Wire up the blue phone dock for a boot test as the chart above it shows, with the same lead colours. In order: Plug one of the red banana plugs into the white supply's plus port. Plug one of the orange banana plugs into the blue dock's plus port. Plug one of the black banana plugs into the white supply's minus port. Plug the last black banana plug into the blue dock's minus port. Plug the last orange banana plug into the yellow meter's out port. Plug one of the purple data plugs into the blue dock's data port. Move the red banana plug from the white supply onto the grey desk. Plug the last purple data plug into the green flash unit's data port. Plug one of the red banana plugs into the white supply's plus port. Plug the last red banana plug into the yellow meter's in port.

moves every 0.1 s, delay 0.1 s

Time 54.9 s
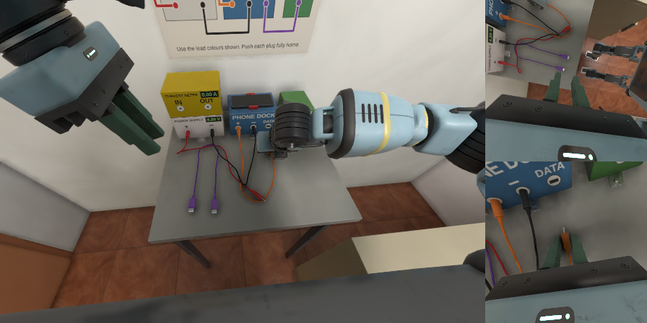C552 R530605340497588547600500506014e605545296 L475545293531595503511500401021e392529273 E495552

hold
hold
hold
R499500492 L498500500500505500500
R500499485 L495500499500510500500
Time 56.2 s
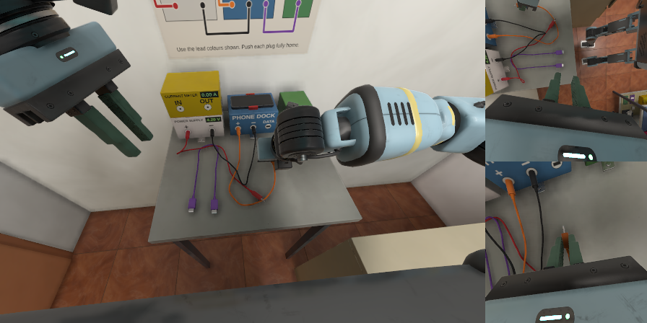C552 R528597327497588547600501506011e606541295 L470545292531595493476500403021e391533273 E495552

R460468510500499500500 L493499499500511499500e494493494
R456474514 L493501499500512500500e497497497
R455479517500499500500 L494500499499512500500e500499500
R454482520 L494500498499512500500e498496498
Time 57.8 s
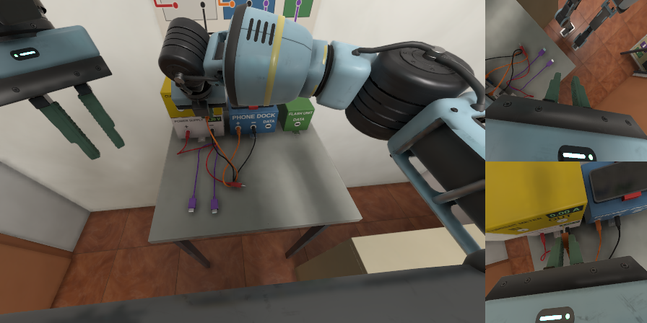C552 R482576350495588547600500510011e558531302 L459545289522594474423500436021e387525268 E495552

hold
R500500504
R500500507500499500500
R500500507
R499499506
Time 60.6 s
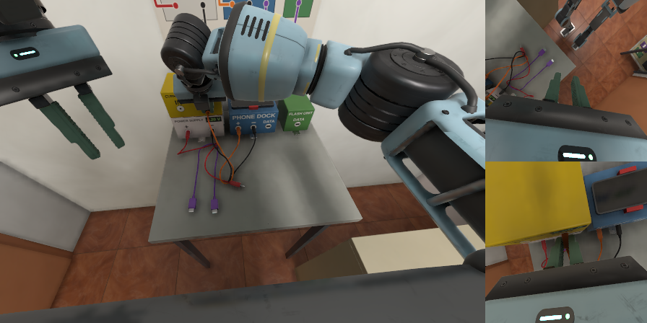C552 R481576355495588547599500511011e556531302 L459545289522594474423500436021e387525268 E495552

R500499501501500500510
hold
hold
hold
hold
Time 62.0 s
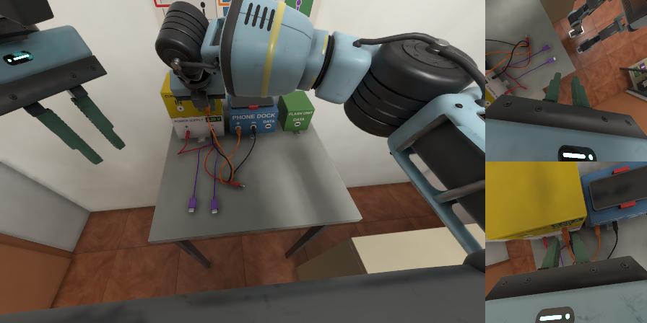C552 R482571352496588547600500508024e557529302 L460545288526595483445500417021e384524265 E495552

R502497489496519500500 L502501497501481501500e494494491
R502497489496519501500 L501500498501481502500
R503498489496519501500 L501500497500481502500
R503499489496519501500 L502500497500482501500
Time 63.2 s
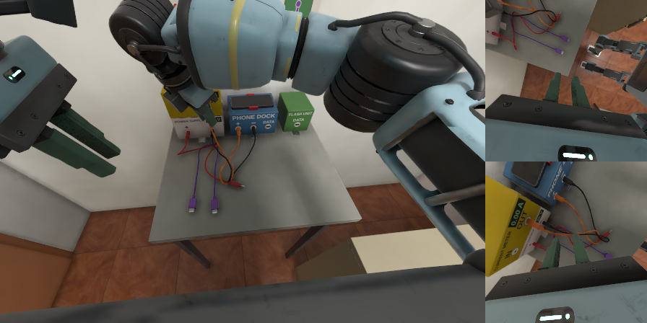C552 R486570335522595523571501430024e546524298 L462546284524597507526501404021e380517256 E495552

R503503485498519502500e499495499 L501500497499482501500
R502503484499519502500e501495499 L501500497499482501500
R503505484499519501500e501492498 L500501497499481501500
R503504484499519501500e501495499 L500500497499481501500
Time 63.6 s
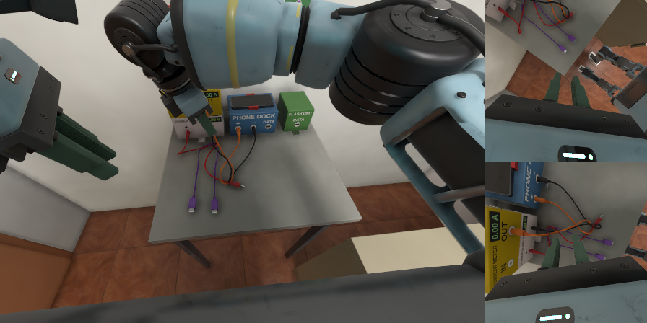C552 R487572328526596515548501412024e546520298 L462545283519597512552500415021e381513256 E495552

R502504484499519501500e502500500 L500500497499482501500
R502506484499519501500 L500500497499482502500
R503506484500519501500e503499501 L500500497499481501500
R502505484500520501500e502493499 L500500496499481501500
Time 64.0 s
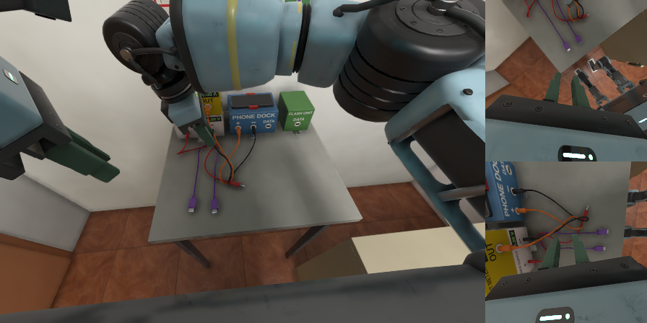C552 R488574321527596506521500402024e547519297 L462545281513598515574501433021e382510255 E495552

R502505484500520500500e500494499 L500500496499481501500
R502506484500519500500e501498500 L500499496499482501500e505498506
R502508485500519500500e502501501 L500500496498482501500e505500507
R502508486499520499500 L500501496498484500500e504499504
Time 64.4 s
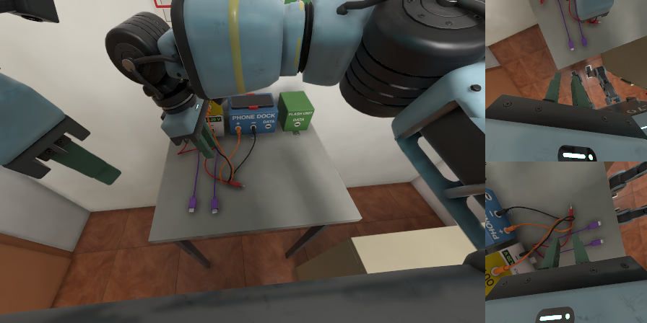C552 R489576315528596498492500400024e548517297 L462545280507598517590501456021e384507256 E495552

R501507485499520499500 L501500497499490500500e502497501
R501507485500519499500
R501507486500519499500
R501508487499519498500
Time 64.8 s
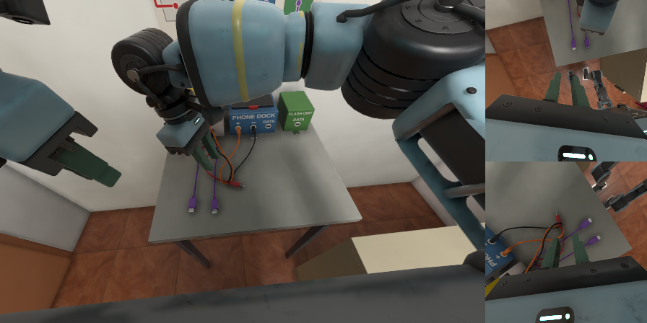C552 R489579308528595489463500407024e549518298 L462545279505599516595500467021e385506257 E495552

R501508488498519498500
R500508488498519498500
R500508489498519498500
R500509489498519498500
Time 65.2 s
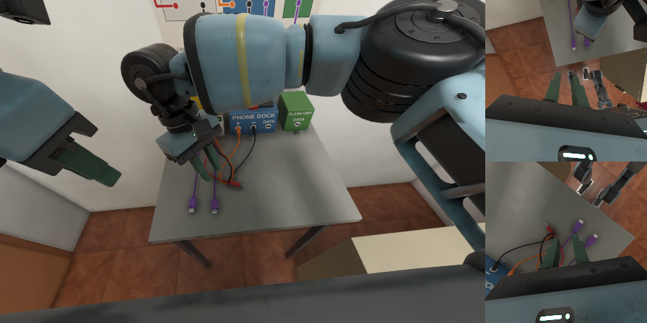C552 R489583303526594479438500422024e550520299 L462545279505599516594500467021e385506257 E495552

R500509490498519498500
R500509491498519498500
R500509491497519498500
R500508492497519499500
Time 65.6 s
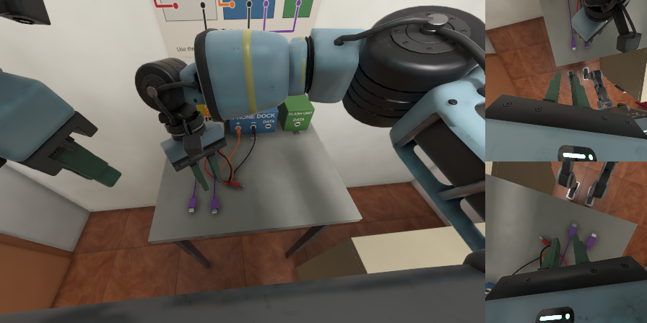C552 R489587298522593469418500443024e552523300 L462545279505599516594500467021e385506257 E495552

R500508494497519499500
R500509494496519499500
R499510495496519499500
R499509496496518499500
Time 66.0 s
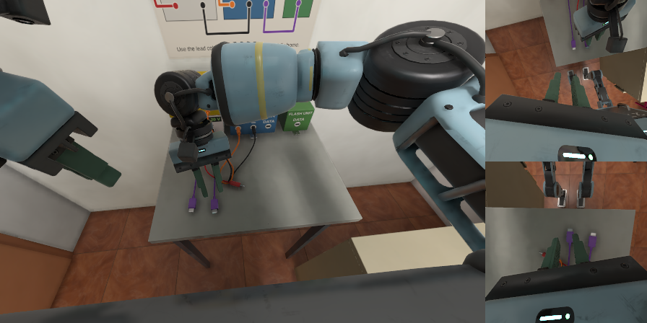C552 R489591295513590459405500468024e556526301 L462545279505599516594500467021e385506257 E495552

R499509497497515499500
R499508498498512500500
R499506499
R500504500499502500500
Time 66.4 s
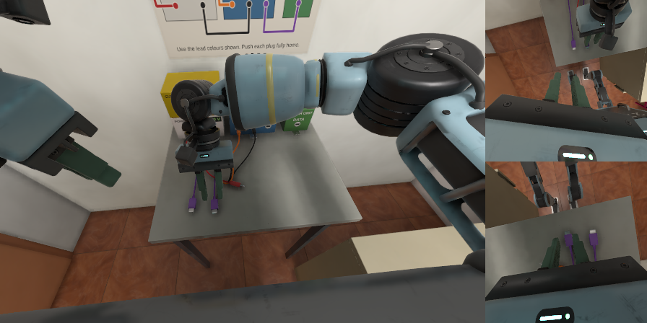C552 R489594294505589454401500489024e559529302 L462545279505599516594500467021e385506257 E495552

hold
R500501500
hold
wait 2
R500507500501499500500
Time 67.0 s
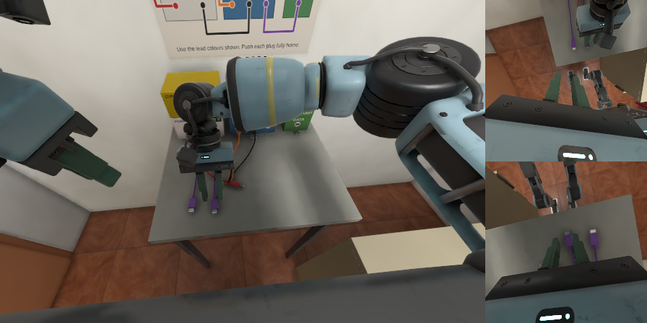C552 R489595294505588453401500490024e560530302 L462545279505599516594500467021e385506257 E495552

R499515500501498500500
R499519500
R499518500
R499515500
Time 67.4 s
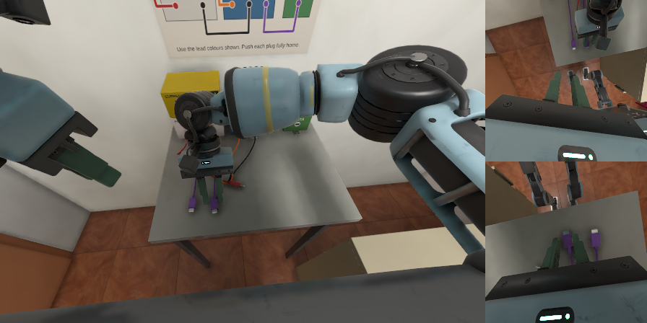C552 R489600294506588454401500488024e558533302 L462545279505599516594500467021e385506257 E495552

R500512500
R500506501
hold
R500502500500500500476
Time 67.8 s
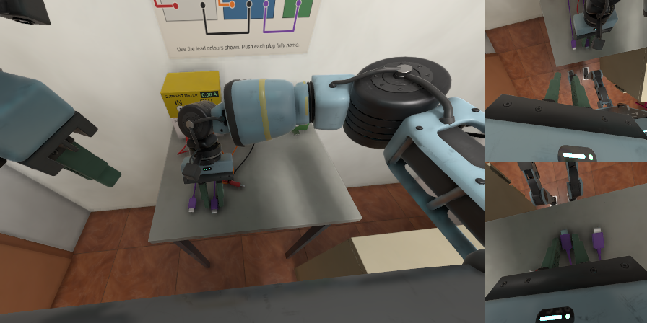C552 R488605294506588454401500488024e558536302 L462545279505599516594500467021e385506257 E495552

hold
hold
hold
hold
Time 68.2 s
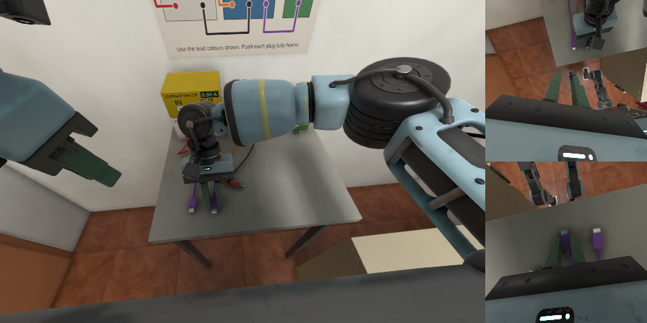C552 R488605294505588454401500488017e558536303 L462545279505599516594500467021e385506257 E495552

hold
R495485501 L500500501501502500500
R490469501500499500500 L500501502501504500500
R490463502500493500500 L499501501501505500500
R494466504500487500500 L500501501501505499500
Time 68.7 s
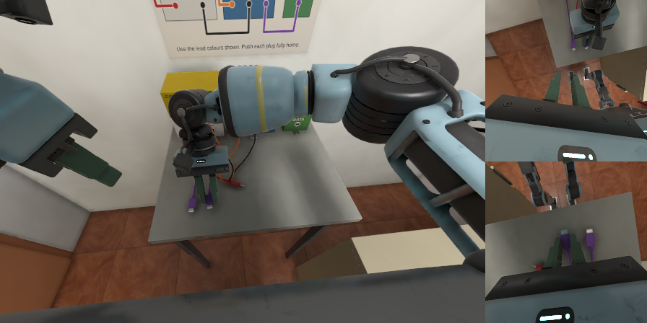C552 R486596295506589454401500486017e556533302 L462545279506598517593501464021e385507257 E495552

R497470506500484500500 L500501501501505499500
R499475507500482499500 L500501501501505500500
R501478508500481499500 L500501501501505500500
R503480508500481500500 L500501502501505499500
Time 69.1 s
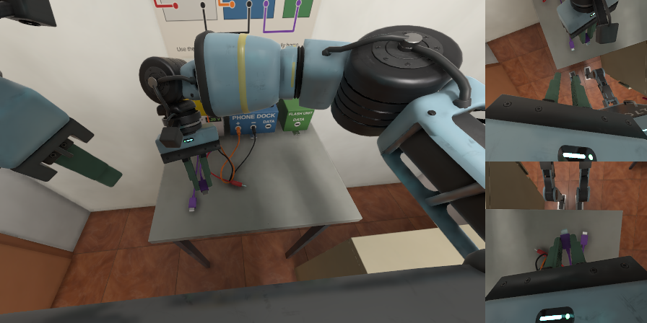C552 R485584297518588457408500462017e549527300 L462546280508598518590501457021e384508257 E495552

R505481509500481500500 L500500502501505499500
R506481510500481500500 L500500501500505500500
R506482511500481499500e490484492 L500501501500505500500
R507483513500482499500e491483492 L500501501501505499500
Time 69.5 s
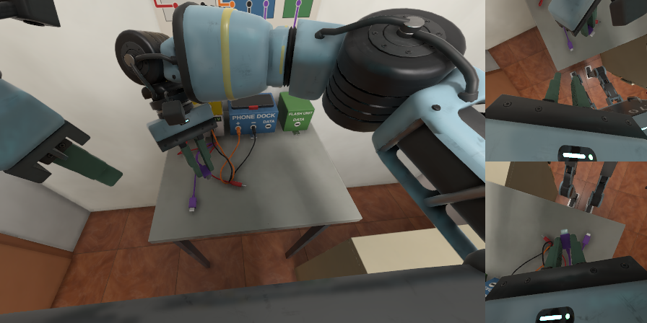C552 R487576302529589464422500437017e545523298 L462546280510598518586500450021e383510257 E495552

R508485513500482500500e495491496 L500501501501505499500
R510486514500481500500e500498499 L500501502501505500500
R511488515500481500500e501499500 L501501502501505500500
R511489515500481500500e501494499 L501501501501505499500
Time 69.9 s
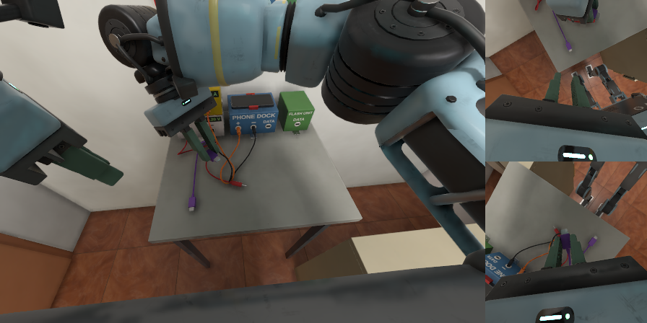C552 R491569308538588473443500418017e542519296 L462547281512598518582501443021e382511257 E495552

R512490515500481499500e503489497 L500501501501505499500
R512491516500481500500e504484496 L499501501501505499500
R513493517501481500500e505480495 L500501501500505500500
R513494517501482500500e505479494 L500501501500505500500
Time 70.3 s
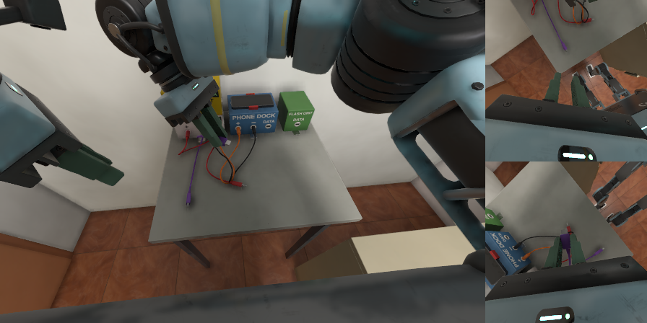C552 R496565315544589485468500405017e543514295 L462547281515597519578500437021e381513256 E495552

R514496516500482500500e507481495 L501501501501505499500
R514497517500481500500 L500501501501505499500
R514498517500481500500 L500500501501505500500
R514500517500481500500 L500501502501505500500
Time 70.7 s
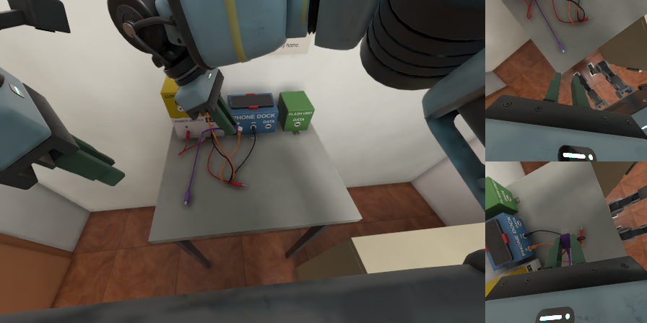C552 R502564322546589498496500400017e547507293 L462547282517597518573500431021e381514256 E495552

R514502517500481500500 L500501502500505499500
R514503518500481500500 L500501501500505499500
R515505518500482499500 L500501501501504499500
R515506517500482499500 L500501501501504499500
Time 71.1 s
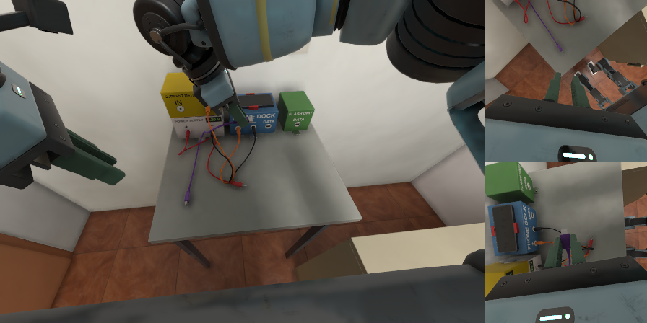C552 R508565330545589511524500403017e554506294 L462548282519597518567500426021e380516256 E495552

R514507516500481500500 L500501501500505499500
R514508517500481500500 L500501501500505500500
R514510517500481500500 L500501501501505500500
R514511516500482500500 L500500502501505499500
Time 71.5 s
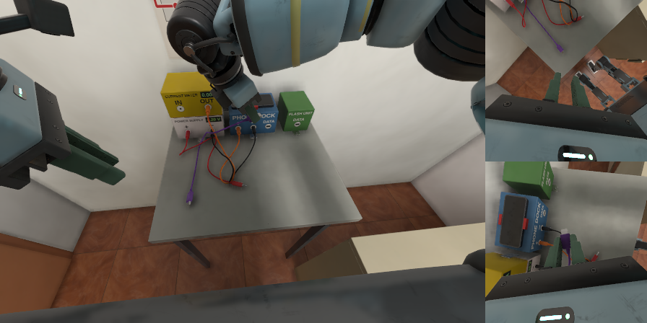C552 R514568337540588523551500414017e562506296 L462548283521596517562500422021e379517256 E495552

R513512515500482500500 L500500501500505499500
R513513515500481500500 L500501501500505499500
R513514514500481500500 L500501501501505499500
R512514514500482500500 L500501501501505499500
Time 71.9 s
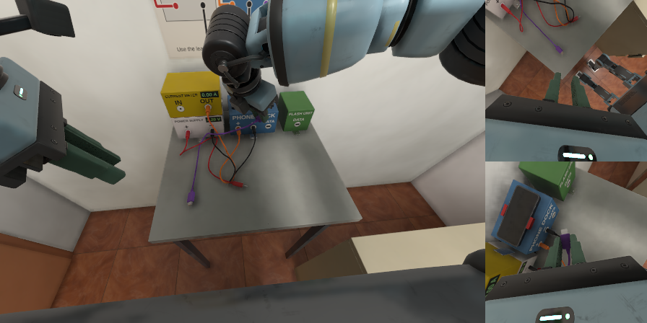C552 R520574344532588534573500431017e572508297 L462548284524596516556500417021e379518255 E495552

R510515513500482500500 L500501501501505500500
R510515513500481500500 L500501501500505500500
R510516512500481500500 L500501501500505499500
R509517511500481500500 L500501501500505499500
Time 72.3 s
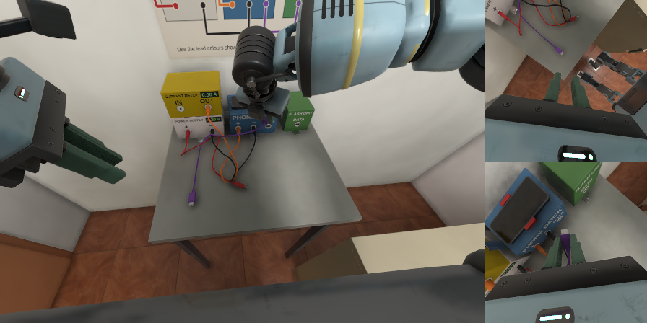C552 R525580349521589541589500454017e581512298 L462549284526595515549500413021e378520255 E495552

R507517510500481500500 L499501502501505499500
R507517509500482500500 L500501502501505499500e498500497
R506518508500482500500 L500501501500505499500
R505517507500481500500 L500500501500505499500
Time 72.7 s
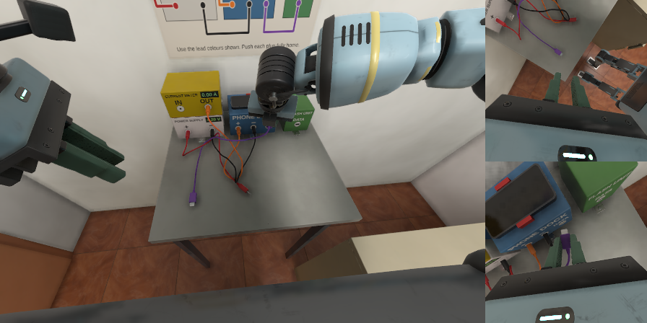C552 R528588353509589545598500481017e590516298 L462549285528595514542501409021e377521254 E495552

R504518505500481500500 L500501501500505499500
R503517504500482500500 L500501501500505500500
R502515503500488500500 L500501501500505500500
R501513502500495500500 L500501501501505499500
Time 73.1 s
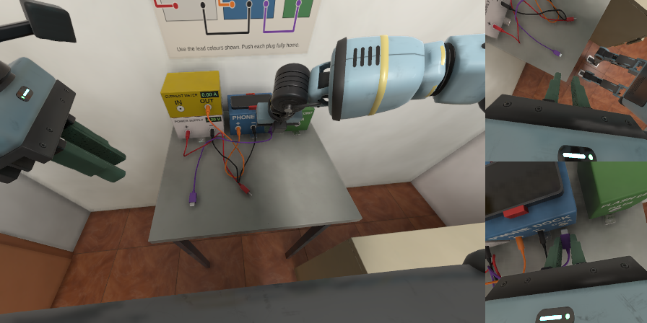C552 R529595355496589546600500508017e597522297 L462549285530595512535500407021e377522254 E495552

R500509502 L499501501501505499500
R500505501 L499501501500504499500
hold
L500500500500501500500
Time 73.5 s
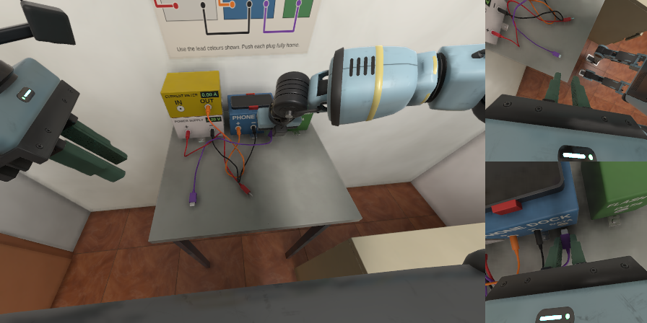C552 R529599356495589546600500510017e597524298 L462550285532594510529500404021e377523254 E495552

hold
hold
hold
R499499503500499500500
R499499507500498500500
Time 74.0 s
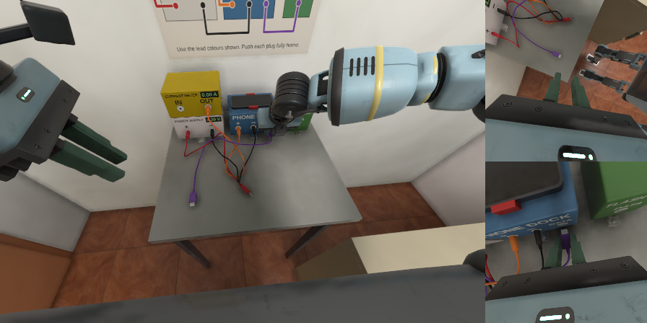C552 R529599356495589546600500510017e597524298 L462550285532594510529500404021e376523254 E495552

R499500507
R500500506
R500500506
R500499507
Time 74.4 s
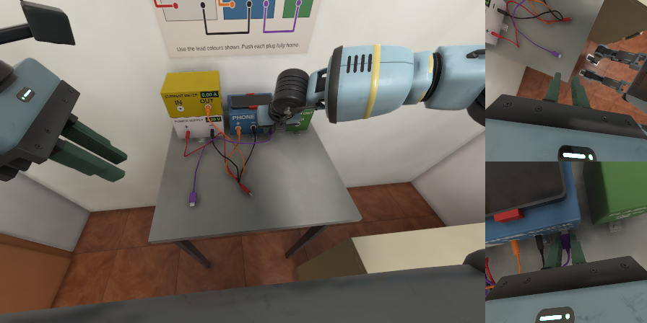C552 R529599359494589545599500511017e596525298 L462550285532594510529500404021e376523254 E495552

R499500509
R499500512503500500500
R499501514504500500500
R499501516
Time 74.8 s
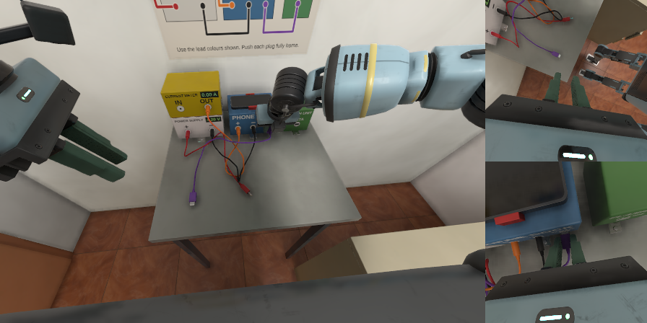C552 R529599360495589545599500511017e595525299 L462550286532594510529501404021e376524255 E495552

R499501516504500501500 L500501503
hold
hold
hold
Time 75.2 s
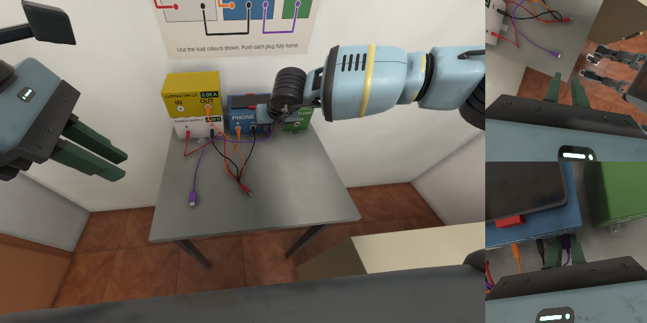C552 R529599361495589545599500511017e594526299 L462550286532594510529501404021e376524255 E495552

R499501515
R499501517504500500500
hold
hold
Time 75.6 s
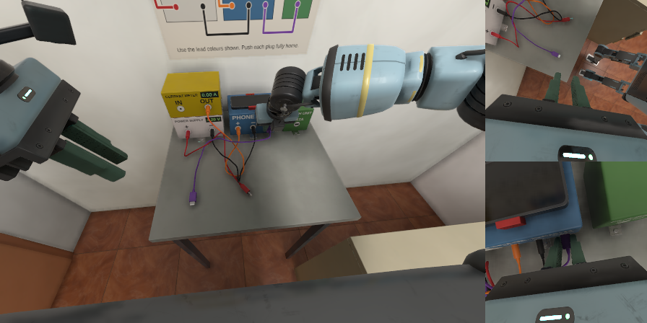C552 R529599362495589545599499511017e594526300 L462550286532594510529501404021e376524255 E495552

hold
R499501511503500501500
R500500506502500501500
R500500504
R500500502
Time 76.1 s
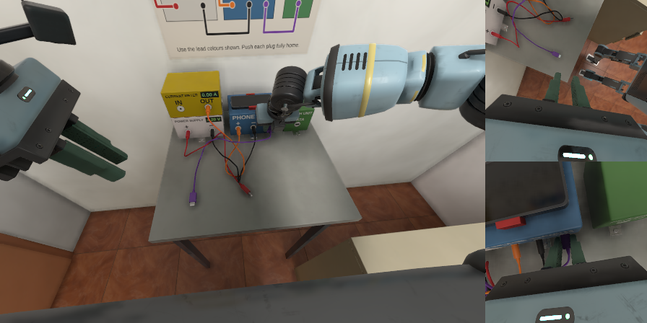C552 R529599361495589545599500511017e595526299 L462550286532594510529500404021e377523254 E495552

R500499502501500500500e500496499
R500499502501500500510
R500499501501500500509
R500500500
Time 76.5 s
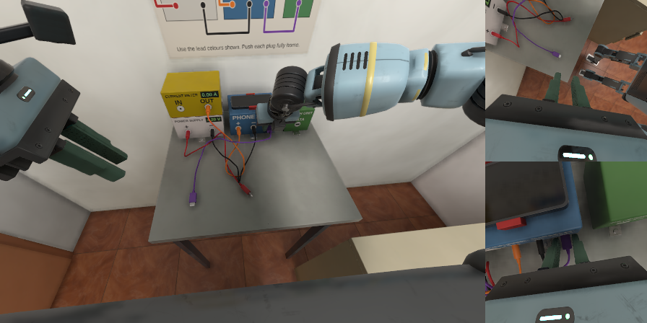C552 R529598361495589546599500511026e595524298 L462550285532594510529500404021e377523254 E495552

hold
hold
hold
R502487493500501500500 L500508512500493499500
R505474486499503500500 L500516525501486498500
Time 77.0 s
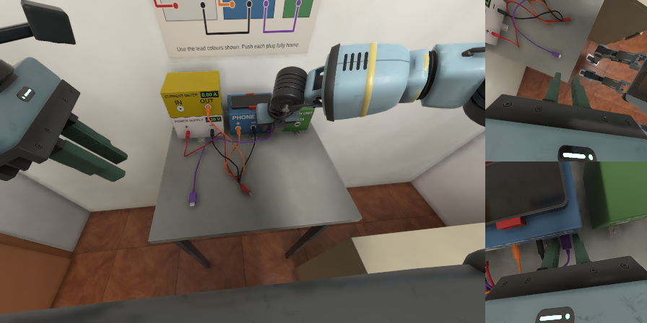C552 R529598361495589546599500511026e595524298 L462550285532594510529500404021e377523254 E495552

R507472483499509500500 L500520533501482498500
R509478483498516500500 L500521536501481498500
R511481482498519501500 L500522538502481498500e504506508
R512481480498519501500 L501522539502481498500e506505510
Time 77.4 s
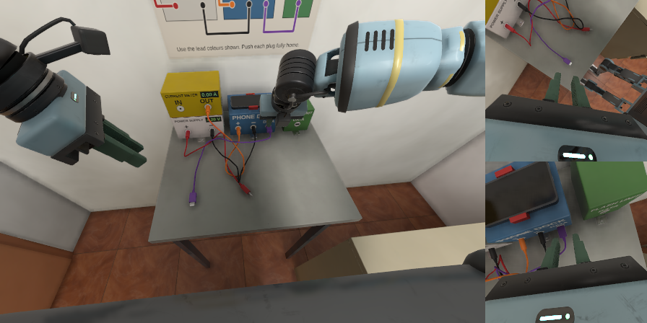C552 R532588354501589545600500498026e598518296 L462558299531593518551500414021e378527257 E495552

R513481477498519500500 L501522539502481498500e508505512
R514482477498519500500 L500522539502481498500e510508514
R515483476498519501500 L500522539503481498500e511509514
R516485474497519501500 L500523538503481499500
